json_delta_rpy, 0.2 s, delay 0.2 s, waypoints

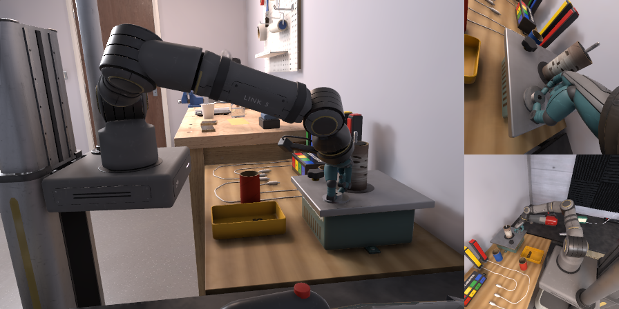R 521 -135 109, 0 0 -100, 62 78 0, 12, tips 14 22 91, 14 55 92, 5 38 53. Base. Camera 334 -767 365, -4 97 -24, 100 2 -5

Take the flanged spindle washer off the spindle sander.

{"arm": {"position": {"x": -0.2, "y": -0.3, "z": -1.9}, "rotation": {"roll": -0.1, "pitch": 0.0, "yaw": -0.5}, "grip": 0.18, "thumb": {"thumb_x": 0.0, "thumb_y": -2.6, "thumb_z": 0.0}, "index": {"index_x": 0.0, "index_y": 0.7, "index_z": -0.1}, "middle": {"middle_x": 0.0, "middle_y": 0.1, "middle_z": 0.5}}, "base": {"forward": 0.1, "left": -0.2, "turn_left": 0.0}}
